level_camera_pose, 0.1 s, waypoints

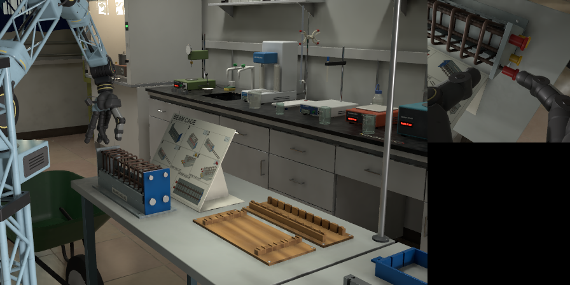R -399 445 2021, 16 94 -32, -73 32 60, 50, tips 0 -38 176, 30 122 159, 0 35 178, -30 123 159. Base. Camera 621, 0 23 97, 100 0 0
R400611755516594468427532560050t500500500i500500500m500500500r500500500 B500500500

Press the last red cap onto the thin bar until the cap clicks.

R400613755513597478441525577050t500499500i500504496r500502498 B500500501
